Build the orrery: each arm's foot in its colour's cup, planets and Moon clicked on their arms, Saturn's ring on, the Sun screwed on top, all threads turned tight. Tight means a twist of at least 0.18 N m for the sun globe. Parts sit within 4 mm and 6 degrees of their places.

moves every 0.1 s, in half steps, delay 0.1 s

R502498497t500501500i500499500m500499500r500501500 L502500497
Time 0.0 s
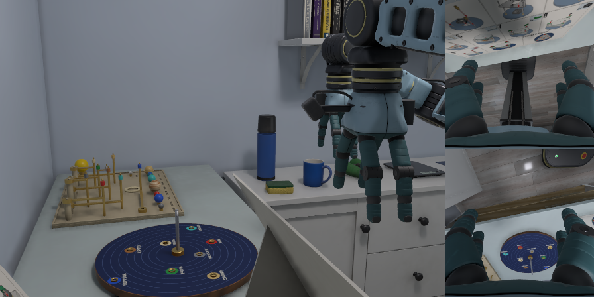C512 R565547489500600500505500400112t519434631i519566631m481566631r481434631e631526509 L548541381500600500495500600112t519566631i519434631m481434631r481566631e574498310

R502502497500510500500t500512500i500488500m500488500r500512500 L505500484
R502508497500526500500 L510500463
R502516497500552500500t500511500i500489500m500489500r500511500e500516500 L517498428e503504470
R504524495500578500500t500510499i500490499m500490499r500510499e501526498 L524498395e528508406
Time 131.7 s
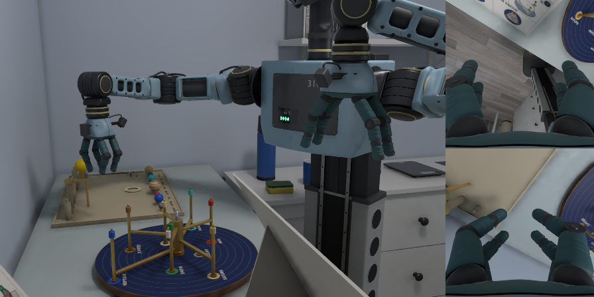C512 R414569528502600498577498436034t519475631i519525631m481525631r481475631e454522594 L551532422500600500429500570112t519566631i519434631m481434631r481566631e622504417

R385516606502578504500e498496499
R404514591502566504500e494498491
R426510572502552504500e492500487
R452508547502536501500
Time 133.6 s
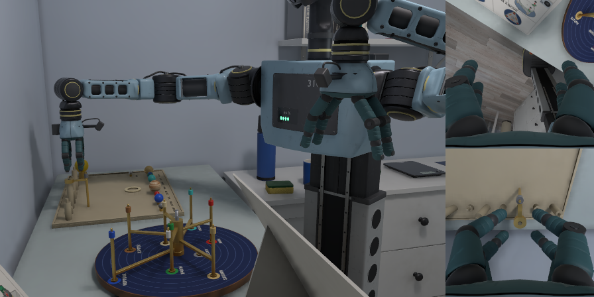C512 R389575552500600500526500404034t519475631i519525631m481525631r481475631e454521593 L551532422500600500429500571112t519566631i519434631m481434631r481566631e622504417

R503552500
R503534500
R502520501
R504510501
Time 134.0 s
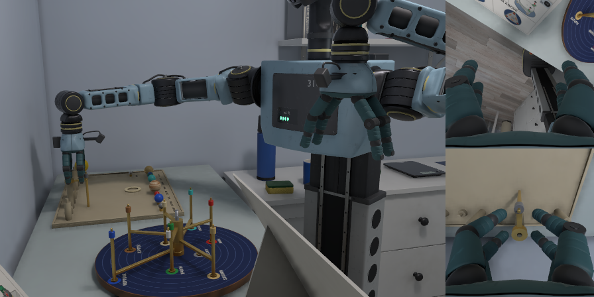C512 R389583551500600500526500404034t519475631i519525631m481525631r481475631e454523593 L550532422500600500429500571112t519566631i519434631m481434631r481566631e622504417

hold
hold
R502498501
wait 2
Rt500505500i500496500m500496500r500505500
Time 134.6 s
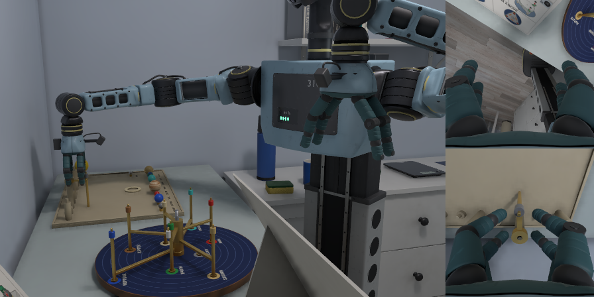C512 R389584552500600500526500404034t519475631i519525631m481525631r481475631e454524593 L551532422500600500429500570112t519566631i519434631m481434631r481566631e622504417

hold
Rt500505500i500496500r500505500
Rt500505500i500496500m500496500r500505500
Rt500505500i500496500m500496500r500505500
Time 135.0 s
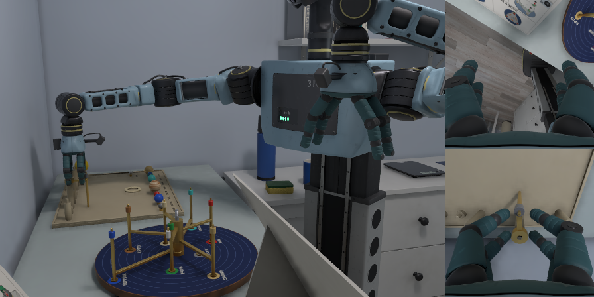C512 R389584552500600500526500404025t519480631i519521631m481522631r481479631e454524593 L551532422500600500429500571112t519566631i519434631m481434631r481566631e622504417

Rt500505500i500496500m500496500r500505500
Rt500505500i500496500m500501500r500499500
Rt500505500i500496500r500499500
Rt500505500i500496500
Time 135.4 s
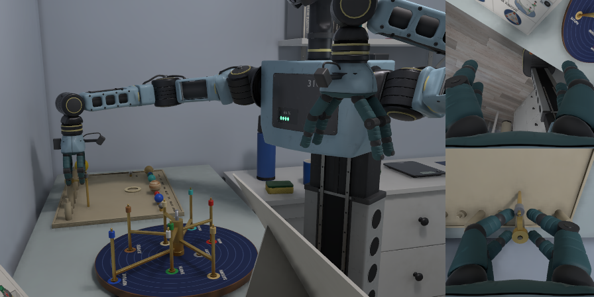C512 R389584552500600500526500404014t519486631i519517631m481521631r481480632e454524593 L551532422500600500429500571112t519566631i519434631m481434631r481566631e622504417

Rt500505500i500496500
Rt500505500i500496500
Rt500505500i500496500
Rt500505498i500492497m500492498r500510497
